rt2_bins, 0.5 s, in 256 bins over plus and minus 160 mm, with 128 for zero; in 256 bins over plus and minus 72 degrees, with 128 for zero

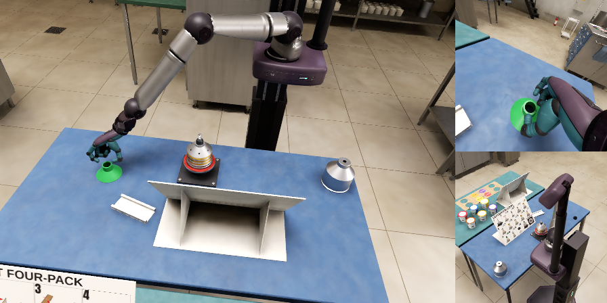R 474 -607 58, 37 4 -93, 12 -99 0, 28, tips 16 17 107, 16 77 108, 6 43 74, -10 41 66, -21 40 59. Base. Camera 1227 -146 893, -73 -2 -68, -9 99 7

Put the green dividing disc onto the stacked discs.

0 128 127 116 128 128 128 180 128 128 128 128 128 128 128 128 128 128 128 128 128 128 128 128 128 128
